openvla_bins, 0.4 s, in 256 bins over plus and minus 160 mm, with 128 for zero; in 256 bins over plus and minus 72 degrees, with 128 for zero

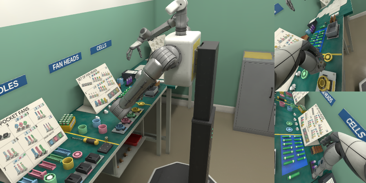R -19 -301 2136, 4 92 39, -92 18 -34, 104, tips 9 -10 133, 25 112 135, 6 113 135, -11 113 131. L 29 38 1812, 4 91 41, 23 39 -89, 12, tips 16 -37 134, 26 -65 135, 7 -64 135, -11 -45 61. Base. Camera 863, -4 -92 -40

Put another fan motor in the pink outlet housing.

128 128 128 128 128 128 255 128 128 128 128 128 128 128 128 128 128 128 128 86 160 57 128 121 125 0 128 127 128 128 128 128 128 128 128 128 127 127 128 128 128
